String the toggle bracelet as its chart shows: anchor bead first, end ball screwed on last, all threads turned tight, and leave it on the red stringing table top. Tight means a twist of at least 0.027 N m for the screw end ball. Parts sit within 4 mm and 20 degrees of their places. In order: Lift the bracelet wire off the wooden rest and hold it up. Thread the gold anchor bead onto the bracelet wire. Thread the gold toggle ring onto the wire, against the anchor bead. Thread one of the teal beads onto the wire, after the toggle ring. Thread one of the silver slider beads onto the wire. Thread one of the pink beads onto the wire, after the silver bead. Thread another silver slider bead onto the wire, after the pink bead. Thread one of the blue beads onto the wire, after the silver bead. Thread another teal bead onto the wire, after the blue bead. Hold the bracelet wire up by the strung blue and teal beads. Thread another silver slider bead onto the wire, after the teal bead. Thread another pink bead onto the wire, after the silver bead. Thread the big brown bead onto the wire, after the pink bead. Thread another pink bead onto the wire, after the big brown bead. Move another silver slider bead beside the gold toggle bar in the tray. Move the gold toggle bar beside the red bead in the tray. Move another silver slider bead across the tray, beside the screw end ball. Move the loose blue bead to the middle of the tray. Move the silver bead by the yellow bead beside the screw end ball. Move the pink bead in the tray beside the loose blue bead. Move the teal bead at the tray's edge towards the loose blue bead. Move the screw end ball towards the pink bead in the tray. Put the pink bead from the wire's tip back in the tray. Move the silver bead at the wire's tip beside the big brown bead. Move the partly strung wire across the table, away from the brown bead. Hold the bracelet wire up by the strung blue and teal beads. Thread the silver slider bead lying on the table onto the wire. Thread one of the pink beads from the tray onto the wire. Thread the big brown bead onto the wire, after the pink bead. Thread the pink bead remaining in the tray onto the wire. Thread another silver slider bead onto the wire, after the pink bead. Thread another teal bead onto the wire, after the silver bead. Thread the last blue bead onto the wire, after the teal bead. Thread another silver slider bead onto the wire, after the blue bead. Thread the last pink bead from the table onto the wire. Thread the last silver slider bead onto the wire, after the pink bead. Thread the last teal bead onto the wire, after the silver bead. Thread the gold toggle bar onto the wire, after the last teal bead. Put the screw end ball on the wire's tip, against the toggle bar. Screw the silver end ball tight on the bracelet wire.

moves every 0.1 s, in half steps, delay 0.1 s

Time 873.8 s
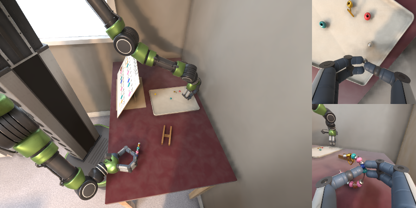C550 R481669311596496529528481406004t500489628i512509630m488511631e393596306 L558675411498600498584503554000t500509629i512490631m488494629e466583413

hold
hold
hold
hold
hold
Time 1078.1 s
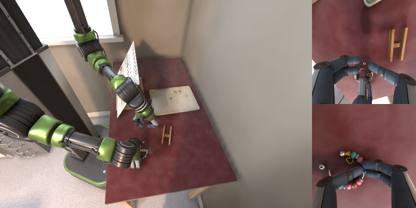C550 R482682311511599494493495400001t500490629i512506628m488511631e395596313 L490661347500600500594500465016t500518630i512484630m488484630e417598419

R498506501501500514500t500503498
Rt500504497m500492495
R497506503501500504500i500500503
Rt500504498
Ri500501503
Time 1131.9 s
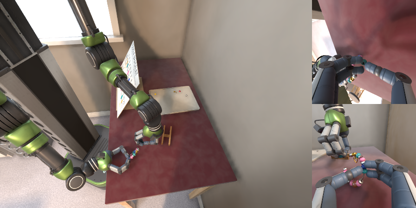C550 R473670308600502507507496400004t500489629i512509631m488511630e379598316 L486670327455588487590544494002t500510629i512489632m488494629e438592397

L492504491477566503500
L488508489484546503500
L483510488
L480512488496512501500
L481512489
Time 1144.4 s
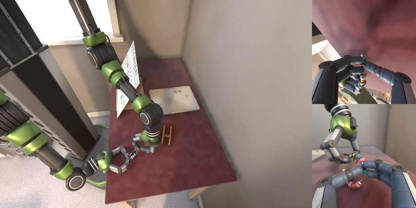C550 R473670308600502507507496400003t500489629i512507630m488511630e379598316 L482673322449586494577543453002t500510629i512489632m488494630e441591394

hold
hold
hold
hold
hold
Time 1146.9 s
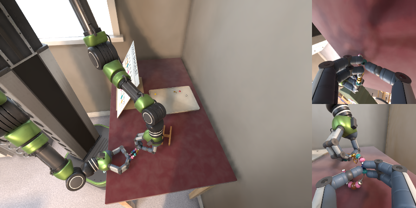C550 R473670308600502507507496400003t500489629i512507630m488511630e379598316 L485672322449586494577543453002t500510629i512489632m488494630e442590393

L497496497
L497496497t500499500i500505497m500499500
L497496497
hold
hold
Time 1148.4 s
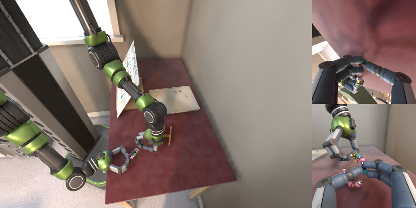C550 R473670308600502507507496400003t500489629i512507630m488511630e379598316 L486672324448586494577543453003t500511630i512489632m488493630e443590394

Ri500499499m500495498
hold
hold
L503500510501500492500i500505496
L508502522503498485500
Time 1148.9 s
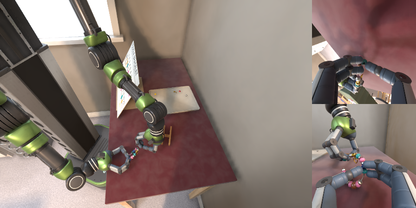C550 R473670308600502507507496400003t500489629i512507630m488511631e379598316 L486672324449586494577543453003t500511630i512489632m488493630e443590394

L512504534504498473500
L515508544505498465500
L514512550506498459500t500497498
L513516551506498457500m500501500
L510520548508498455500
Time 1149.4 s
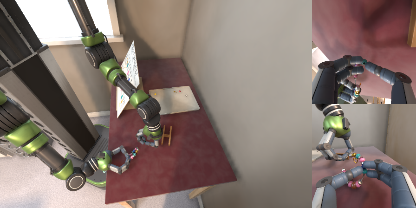C550 R473670308600502507507496400003t500489629i512507630m488511631e379598316 L489674331466594496585529455003t500511630i512489631m488493630e436593400

L507524541508498455500
L504526530507500458500
L499528521506500462500
L497528512504500473500
L498526507
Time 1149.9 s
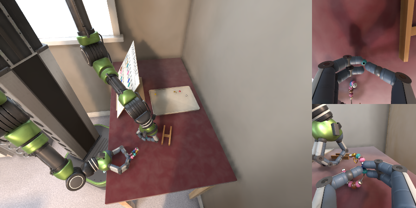C550 R473670308600502507507496400003t500489629i512507630m488511631e379598316 L491679337492600501590507457002t500511629i512489631m488494629e427596408

L498522504
L500516503
L500510500499500498500
Lt500499499i500504498
L498502501t500499500i500501499
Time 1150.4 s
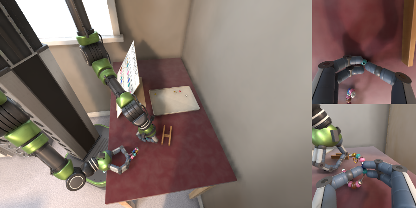C550 R473670308600502507507496400003t500489629i512507630m488511631e379598316 L491683338497600501590504457002t500511629i512489631m488494629e426597408

Lt500501500i500499500m500499500
Lt500502500i500498500m500497500
Lt500504500i500497500m500496500
Lt500505500i500495500m500495500
Lt500507500i500493500m500491501
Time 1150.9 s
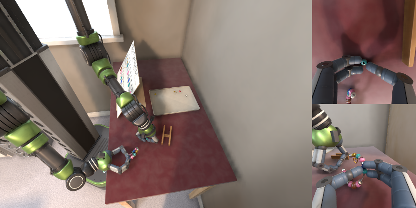C550 R473670308600502507507496400003t500489629i512507630m488511631e379598316 L491683338497600501590503457007t500513629i512487631m488491629e426597408

Li500496499m500492501
Lt500505500
Lm500497500
Lt500503501m500498500
L498496501
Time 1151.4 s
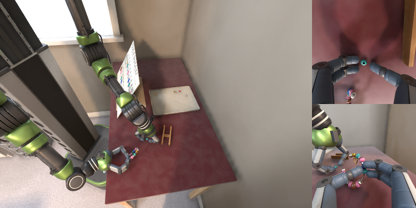C550 R473670308600502507507496400003t500489629i512507630m488511631e379598316 L491683338497600501590503457021t500520629i512482631m488483630e426597408

L498492501t500502501i500499500m500498500
L498484501
L498476501t500499500m500499500
L498478501
hold
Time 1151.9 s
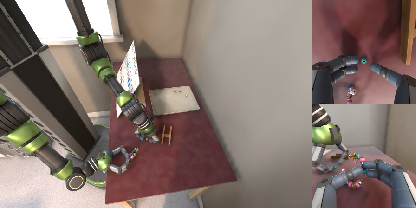C550 R473670308600502507507496400003t500489629i512507630m488511631e379598316 L491681338497600501590503457023t500521630i512481631m488481630e425597409

hold
hold
hold
hold
hold
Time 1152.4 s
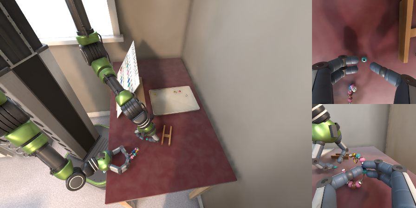C550 R473670308600502507507496400003t500489629i512507630m488511631e379598316 L491679338497600501590503457023t500521630i512481631m488481630e425597409

hold
hold
hold
hold
hold
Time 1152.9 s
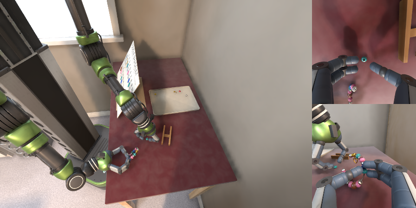C550 R473670308600502507507496400003t500489629i512507630m488511631e379598316 L491679338497600501590503457023t500521630i512481631m488481630e425597409

L499480498501500507500
L499460496500498516500
L499438486497496525500
L497428474496494534500
L493430459498494540500
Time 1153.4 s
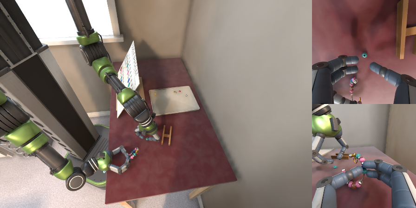C550 R473670308600502507507496400003t500489629i512507630m488511631e379598316 L491674337489599500590510458023t500521630i512481631m488481630e426597408

L490438449498494542500
L488452443497494544500
L485464440497494544500
L481478441497494544500
L477490446497494544500
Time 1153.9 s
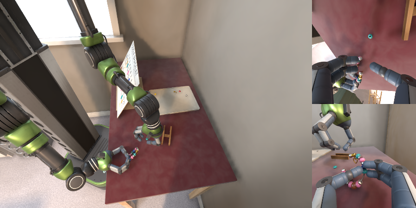C550 R473670308600502507507496400003t500489629i512507630m488511631e379598316 L488664327463593498586534461023t500521630i512481631m488481630e435594399

L479500458497494538500
L480504472498496530500
L487504484
hold
hold
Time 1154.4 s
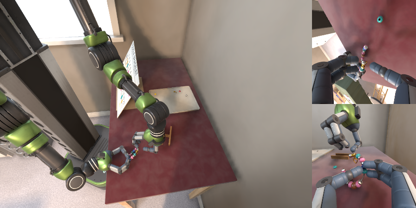C550 R473670308600502507507496400003t500489629i512507630m488511631e379598316 L484664319444583495578551463023t500521630i512481631m488481630e444589390

hold
hold
hold
hold
hold
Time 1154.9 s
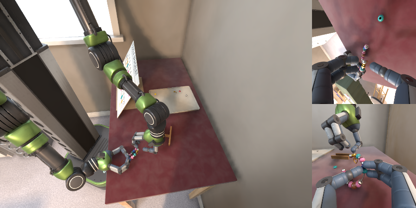C550 R473670308600502507507496400003t500489629i512506629m488511631e379598316 L484664319444582495578551463023t500521630i512481631m488481630e444588390

hold
hold
Ri500501500m500494496
hold
hold
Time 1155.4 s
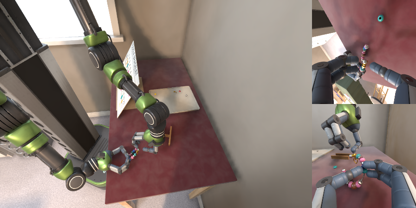C550 R473670308600502507507496400003t500489629i512507629m488511631e379598316 L484664319444582495578551463023t500521630i512481631m488481630e444588390

hold
hold
Rt500504497i500499500
hold
hold
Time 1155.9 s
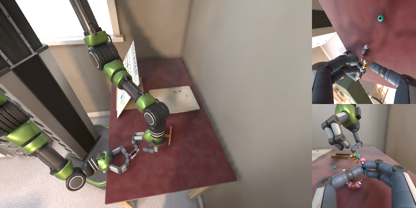C550 R473670308600502507507496400003t500489628i512507629m488511630e379598316 L484664319444582495578551463023t500521630i512481631m488481630e444588390

Rt500504498m500493496 L497504503
L495512504
L493520503
Ri500499499 L487524503
L486522501
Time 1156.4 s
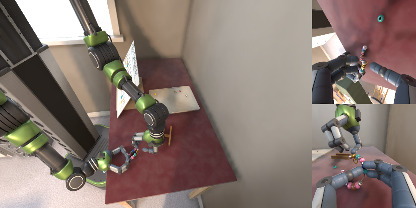C550 R473670308600502507507496400002t500490628i512506629m488511630e379598316 L484666319444582495578551463023t500521630i512481631m488481630e444588390

L486518501
Rm500492496 L488514502
hold
L496504501
hold
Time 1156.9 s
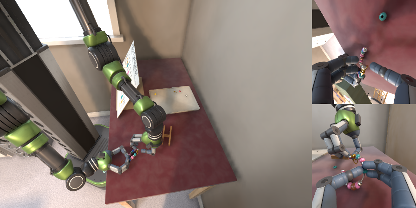C550 R473670308600502507507496400002t500490628i512506628m488511630e379598316 L482669319444582495578551463023t500521630i512481631m488481630e444589390

hold
L498500501t500498500i500502500m500501500
Lt500495500i500505500m500505500
Lt500495500
Lt500495500i500505500m500505500
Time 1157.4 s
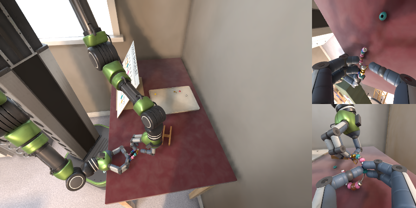C550 R473670308600502507507496400002t500490628i512506628m488511631e379598316 L481669319444582495578551463017t500518630i512484631m488483630e444589390

Lt500495500i500505500m500505500
Lt500495500i500505500m500505500
Lt500495500i500505500m500505500
Lt500495500i500505500m500505500
Lt500500499i500505500m500499500
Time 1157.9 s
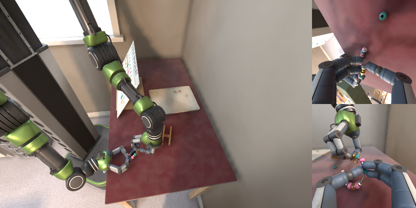C550 R473670308600502507507496400002t500490628i512506628m488511631e379598316 L481669319444582495578551463004t500511630i512490631m488489631e444589390

Lt500499499i500501500m500501499
Lt500497498i500500499m500503498
Lt500495498i500500499m500504498
Li500501499m500504498
hold
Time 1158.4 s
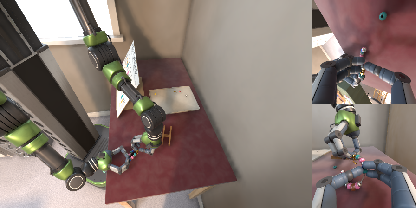C550 R473670308600502507507496400002t500490628i512506628m488511631e379598316 L481669319444582495578551463001t500509629i512493630m488489631e444589390

Lm500505498
hold
hold
hold
Lt500499499
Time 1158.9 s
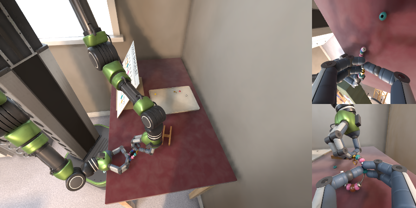C550 R473670308600502507507496400002t500490628i512506628m488511631e379598316 L481669319444582495578551463000t500508629i512494630m488489631e444589390

Lt500499500m500504498
hold
R498498501502500499500m500492495 L497498500502502499500t500499500
R497500503503502497500 L497498500505504496500
R496500501506506495500 L497496497509508495500
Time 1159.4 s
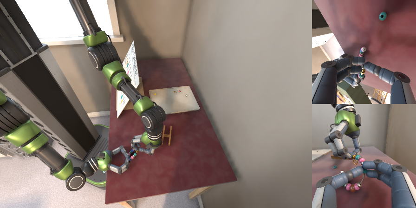C550 R473670308600502507507496400002t500490628i512506628m488511630e379598316 L481669319444583496578551463000t500509629i512494630m488489631e444588390

R497502503508508494500 L496496495512510493500
R496502501509510492500 L497496493514514492500
R497502503509510492500 L497494493515514490500
R496504501509510492500t500503499 L497494493517516489500
R496502501508508494500t500502500m500496498 L497494493517516489500
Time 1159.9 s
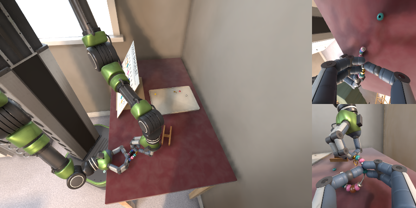C550 R473671308600498502502502400002t500490628i512506628m488511630e381598314 L481669318448585507577550462000t500509629i512494630m488489631e444587386

R497502503t500499500m500500501 L497494493516516487500
R498500501503502497500t500499500i500502500m500502500 L497494493514514489500
Rt500497499i500503500m500503499 L496496495514512489500
R497498503t500496499i500505500m500504499 L496496495514512492500
R494494502t500491500i500511501m500508500 L496496495514512492500
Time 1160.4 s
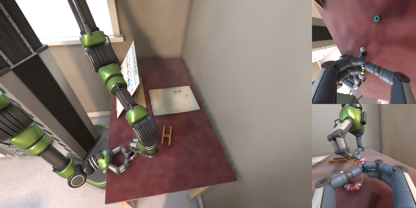C550 R472671308600495499499505400006t500487628i512507628m488514630e384598312 L481668317456587520577549459000t500509630i512494630m488490631e444585381

R487492503t500493501i500511502m500508500 L496498495512510493500
R481490502t500495501i500509502m500504500 L496496495509510492500
R478490502t500498501 L496498498508508494500
R481490502 L497498500506506495500
L498498501505504496500
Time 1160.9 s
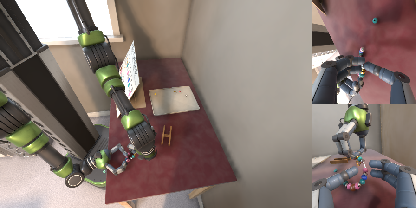C550 R470670308600495499499505400023t500480629i512519630m488520630e381598315 L481668316461587529577548458000t500509630i512494630m488489631e444582376

R491496502i500501500
hold
R497498503
L498498501
hold
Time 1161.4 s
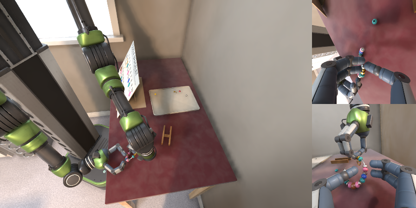C550 R468670308600495499499505400024t500479629i512520630m488520630e379598316 L481668316462587531577548458000t500509630i512494630m488489631e444582375

Rm500499500
hold
R497500503 L498498504499498498500
R495500504501498502500 L498496507495492497500
R494502505 L496496511492488493500
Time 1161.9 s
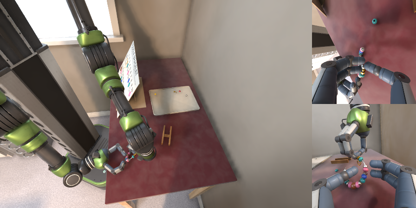C550 R468670308600495499499505400023t500479629i512520630m488520630e378598316 L481668316463588531577548458000t500509630i512494630m488489631e444582375

R492502506501496502500 L495494517490482490500
R489504509501496502500 L491492520488478489500
R486504508503494503500 L490492523486474486500
R483506508501494504500 L488492523485470484500
R483508508501492504500 L486492524484468480500
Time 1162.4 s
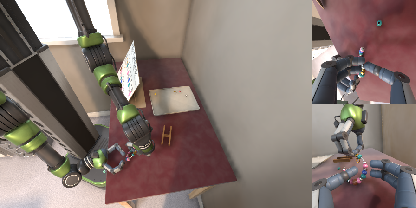C550 R467670309600497502502506400023t500479629i512520630m488519630e378598316 L480667319466592519585539465000t500509630i512494630m488489631e439587383

R485506510501492504500 L482492525482464478500
R488506510503492503500 L480492526483462475500
R493506511503494503500 L477494526483462475500
R498506510503494503500 L476494524484462474500m500504497
R502506509 L473494521485462471500
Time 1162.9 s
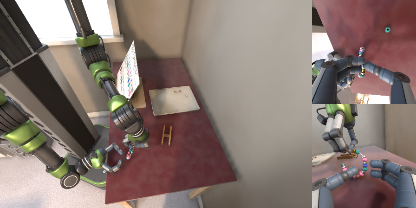C550 R464672311600499506506507400023t500479629i512520630m488519630e378598316 L477666323477597502596523483000t500509630i512494630m488489631e430594397

R503504507501496504500 L474496518485462471500
R502502506500496503500 L474496516487462472500m500504498
L476496514487464472500
R500500503 L474496513490466472500
L478498510492472473500
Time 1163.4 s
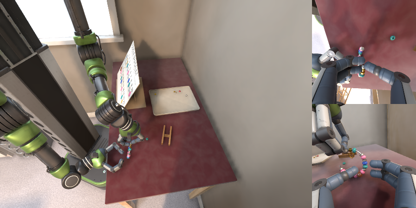C550 R465673312600501509509508401023t500479629i512520630m488519630e379598316 L472665325497599490600504507000t500509630i512494630m488489631e422597407

L478500508494480477500
L481500505494488479500
L485500504495494484500
L488500504496496485500
L493500503497498490500
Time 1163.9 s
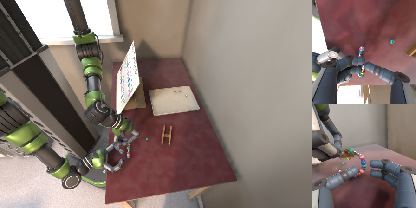C550 R465673312600501509509508401023t500479629i512520630m488519630e380598315 L469665326513598486598490518000t500509630i512494630m488490631e419597412

L494500502
hold
hold
hold
R508500504501500502500
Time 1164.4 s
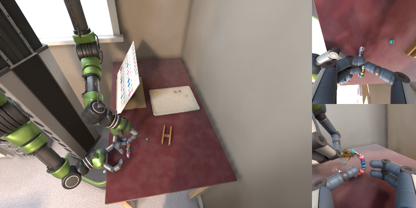C550 R465673312600501509509508401023t500479629i512520630m488519630e380598315 L469665326516598485597487519000t500509630i512494630m488490631e418598413

R518500506504498502500
R529500507504496502500
R532502508504496502500
R531502506503496503500
R524502504503496503500
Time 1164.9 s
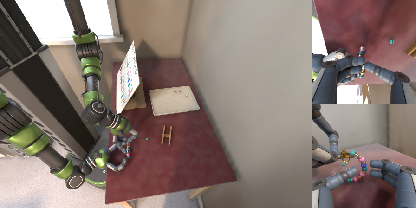C550 R469673313599502510510510401023t500479629i512520630m488519630e382598313 L469665326516598485597487519000t500509630i512494630m488490631e418598413

R515500503
R510498502
hold
hold
hold
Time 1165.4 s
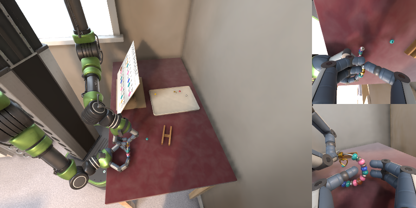C550 R472674313599503512511511401023t500479629i512520630m488519630e385597311 L469665326516598485597487519000t500509630i512494630m488490631e418598413

R498500501
hold
hold
hold
R498500501
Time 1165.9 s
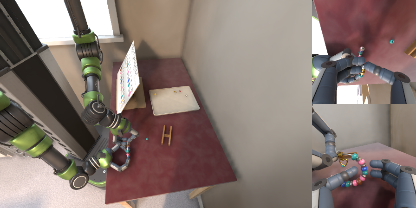C550 R472674313599503512512511401023t500479629i512520630m488519630e386597311 L469665326516598485597487519000t500509630i512494630m488490631e418598413

R501502502t500504500i500496500m500496500
Rt500505500i500495500
Rt500505500m500495500
R498500501t500505500i500495500m500495500
Rt500505500i500495500m500495500
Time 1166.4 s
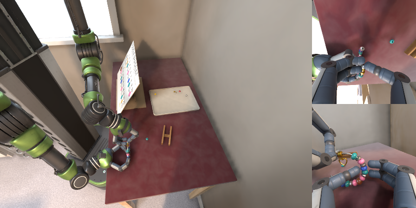C550 R472674313599503512511511401014t500484629i512516630m488515630e387597311 L469665326516598485597487519000t500509630i512494630m488490631e418598413

Rt500505500i500495500m500495500
Rt500501500i500495500m500495500
Rt500501499i500500499m500499500
Rt500502498i500500499m500500499
hold
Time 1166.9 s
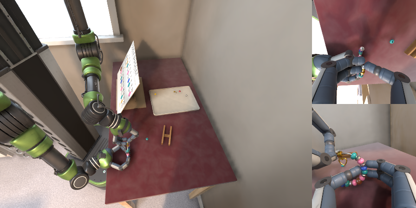C550 R472674313599503512512511401008t500486630i512512631m488512631e387597311 L469665326516598485597487519000t500509630i512494630m488490631e418598413

hold
Rm500499499
hold
hold
L498498501504500499500
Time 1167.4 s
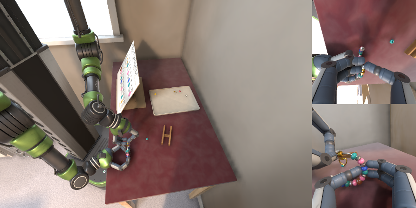C550 R472674313599503512512511401008t500487629i512513630m488512630e387597311 L469665326516598485597487519000t500509630i512494630m488490631e418598413

L499498498508500501500
L499496496517502502500
L499494493524502501500
L500494490531500503500
L500494487535500502500
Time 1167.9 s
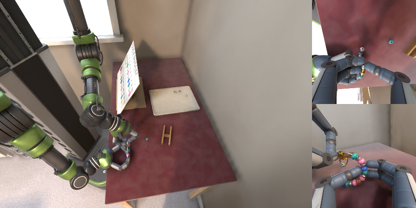C550 R472674313599503512511511401008t500487629i512513630m488513630e387597311 L469665326516599493598486517000t500509630i512494630m488490631e419597409

L500494487537500504500
L500494487534500504500
L500496490531500503500
Rt500500501i500498499m500498499 L501496492525500503500
L501498494518500503500
